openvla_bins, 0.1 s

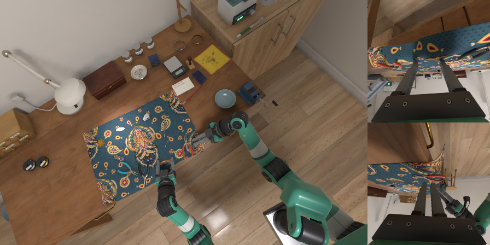R 55 90 912, -65 39 65, 23 92 -32, 10. L -88 185 931, -11 -50 86, -97 24 2, 57. Base. Camera 1697, -10 -31 -95

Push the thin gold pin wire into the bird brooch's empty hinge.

128 128 128 128 128 128 32 128 128 128 128 128 128 199 128 128 128
